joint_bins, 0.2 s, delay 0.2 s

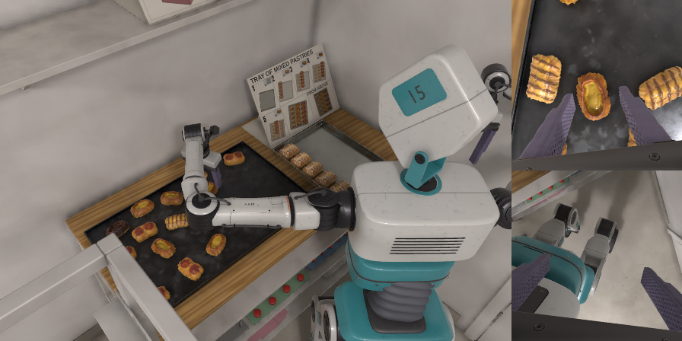R joints 148 52 -102 120 -32 97 -118, 240 -170 315, -14 13 -98, 15 -98 -16, 128. L joints 79 95 -78 90 -82 82 -33, 379 575 76, 16 -10 -98, -47 -89 1, 62. Torso joints 314. Base. Camera -651 423 1183, 70 -1 -72, -1 -100 0

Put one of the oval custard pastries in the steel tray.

128 128 128 128 128 128 128 255 128 128 128 128 128 128 128 124 128 128 128 128
